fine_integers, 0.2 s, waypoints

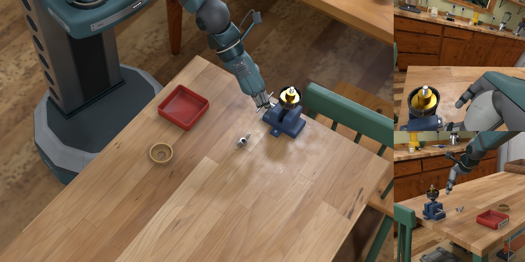R 707 74 124, 19 39 -90, 90 -44 0, 17, tips 15 24 124, 15 70 125, 6 43 74. Camera 1205 -592 1165, -42 38 -83, 65 76 2
70666,7446,12398,-24231,-15060,-5550,1738,1484,2411,12446,1489,6971,12536,648,4327,7401

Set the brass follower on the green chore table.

70198,9495,14995,-24039,-13652,-7186,1736,1499,2404,12448,1493,7013,12531,571,4397,7444
